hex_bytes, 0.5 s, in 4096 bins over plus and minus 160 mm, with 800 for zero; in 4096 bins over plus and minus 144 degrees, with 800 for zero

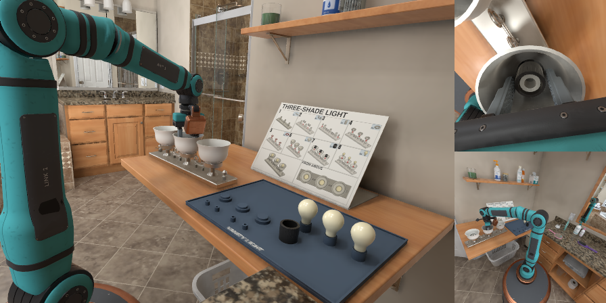R -138 258 1030, -1 100 0, 91 1 41, 50. Base. Camera 1156, 1 26 97, 100 -5 0

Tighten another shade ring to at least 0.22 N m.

7FA7FF8057FF7FF4AD8C1800800800
